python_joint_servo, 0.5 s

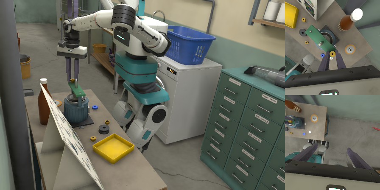R joints -17 131 54 101 136 -106 44, 341 -278 1205, 0 0 -100, 0 -100 0, 128. L joints 120 24 -117 102 115 -73 122, 434 92 963, 0 0 -100, 82 -57 0, 24. Torso joints 341. Base. Camera 699 1192 1432, -48 -77 -43, -87 48 11
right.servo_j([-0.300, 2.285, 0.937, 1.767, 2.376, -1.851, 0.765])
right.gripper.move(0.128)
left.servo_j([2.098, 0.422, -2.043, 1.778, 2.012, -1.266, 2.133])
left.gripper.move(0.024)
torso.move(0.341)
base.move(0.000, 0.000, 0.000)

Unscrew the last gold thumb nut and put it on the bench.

right.servo_j([-0.299, 2.283, 0.937, 1.769, 2.376, -1.851, 0.766])
left.servo_j([2.169, 0.389, -2.125, 1.776, 2.085, -1.208, 2.663])
left.gripper.move(0.000)
